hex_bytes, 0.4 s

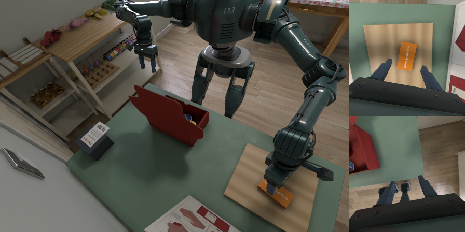R -209 545 723, -12 98 -17, -84 0 55, 60. L 252 609 160, 12 98 -16, -76 -1 -65, 77. Base. Camera 704, -11 80 59, 99 14 0

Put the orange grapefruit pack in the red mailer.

8008008008008008007457FC806A7981780178C4CF800800800
